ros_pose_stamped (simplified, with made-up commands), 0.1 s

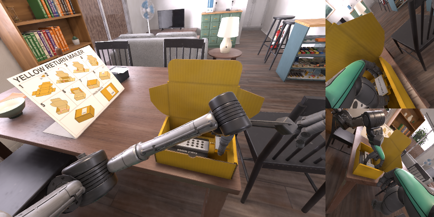R 503 -214 889, 7 21 -97, 41 88 22, 34, tips 15 22 124, 21 71 125, 4 71 125, -13 72 122, -27 74 110. L 540 -25 815, -1 1 -100, -100 0 1, 50, tips 15 -13 125, 23 -78 125, 6 -78 125, -10 -43 56, -22 -42 51. Base. Head 18 22. Camera 209 28 1187, 75 29 -60, 30 -95 -8
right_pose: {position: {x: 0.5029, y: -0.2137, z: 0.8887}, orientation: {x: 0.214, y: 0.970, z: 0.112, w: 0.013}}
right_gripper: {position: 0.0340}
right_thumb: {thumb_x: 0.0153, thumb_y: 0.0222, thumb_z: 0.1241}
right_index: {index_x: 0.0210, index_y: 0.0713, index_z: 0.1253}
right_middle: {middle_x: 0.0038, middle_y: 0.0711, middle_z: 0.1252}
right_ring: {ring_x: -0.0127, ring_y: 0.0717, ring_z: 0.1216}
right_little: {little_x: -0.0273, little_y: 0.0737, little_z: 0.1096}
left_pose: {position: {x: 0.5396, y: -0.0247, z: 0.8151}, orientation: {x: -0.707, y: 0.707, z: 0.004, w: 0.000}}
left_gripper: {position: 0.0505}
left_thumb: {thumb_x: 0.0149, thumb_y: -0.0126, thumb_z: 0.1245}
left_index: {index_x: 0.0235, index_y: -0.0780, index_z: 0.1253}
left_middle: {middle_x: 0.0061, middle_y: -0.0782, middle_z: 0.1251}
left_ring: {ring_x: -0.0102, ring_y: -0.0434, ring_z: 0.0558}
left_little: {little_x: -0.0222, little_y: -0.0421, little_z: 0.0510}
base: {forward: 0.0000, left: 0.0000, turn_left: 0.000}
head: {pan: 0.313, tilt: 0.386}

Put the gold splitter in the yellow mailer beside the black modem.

right_pose: {position: {x: 0.5029, y: -0.2136, z: 0.8888}, orientation: {x: 0.214, y: 0.970, z: 0.112, w: 0.013}}
right_gripper: {position: 0.0339}
right_thumb: {thumb_x: 0.0157, thumb_y: 0.0221, thumb_z: 0.1241}
right_index: {index_x: 0.0209, index_y: 0.0706, index_z: 0.1252}
right_middle: {middle_x: 0.0038, middle_y: 0.0711, middle_z: 0.1248}
right_ring: {ring_x: -0.0127, ring_y: 0.0714, ring_z: 0.1215}
right_little: {little_x: -0.0273, little_y: 0.0737, little_z: 0.1097}
left_pose: {position: {x: 0.5401, y: -0.0254, z: 0.7979}, orientation: {x: -0.707, y: 0.707, z: 0.003, w: 0.000}}
left_gripper: {position: 0.0355}
left_thumb: {thumb_x: 0.0160, thumb_y: -0.0247, thumb_z: 0.1231}
left_index: {index_x: 0.0229, index_y: -0.0718, index_z: 0.1245}
left_middle: {middle_x: 0.0060, middle_y: -0.0719, middle_z: 0.1235}
left_ring: {ring_x: -0.0103, ring_y: -0.0437, ring_z: 0.0556}
left_little: {little_x: -0.0217, little_y: -0.0417, little_z: 0.0509}
